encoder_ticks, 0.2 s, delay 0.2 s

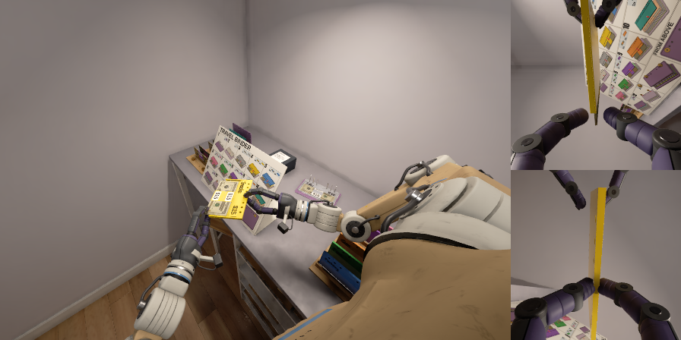R joints 14 72 -77 111 49 14 58, 402 -301 232, 84 54 2, 3 -7 100, 0, tips 0 -8 144, 0 7 146. L joints 37 1 -89 80 31 -15 39, 430 -173 229, 65 -76 -2, -5 -1 -100, 14, tips 0 16 145, 0 -15 146. Torso joints 699. Base. Head -40 39. Camera 79 -59 670, 59 -50 -63, -65 -76 0
2204,2869,1170,3306,2602,2210,2705,0,0,-8,144,0,7,146,2473,2059,1033,2964,2399,1874,2490,14,0,16,145,0,-15,146,699,0,0,2048,1591,2492

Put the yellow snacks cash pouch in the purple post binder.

2204,2871,1170,3309,2602,2209,2705,0,0,20,126,0,-34,113,2474,2045,1015,3000,2413,1802,2481,14,0,16,146,0,-16,146,698,0,0,2048,1592,2492
